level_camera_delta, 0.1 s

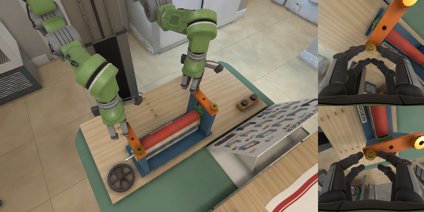R -147 571 296, 0 100 0, 28 0 -96, 33, tips 18 -25 146, 18 25 146, -18 24 146, -18 -25 147. L 108 570 466, 0 100 0, -44 0 -90, 24, tips 18 19 147, 18 -21 147, -18 -6 147, -18 7 147. Base. Camera 800, -2 83 55, 100 3 0

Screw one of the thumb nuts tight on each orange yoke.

R500500500500500500499t500500500i500500500m500500500r500500500 L500500500500502500480t500471485i500540477m500536473r500464473 B500500500
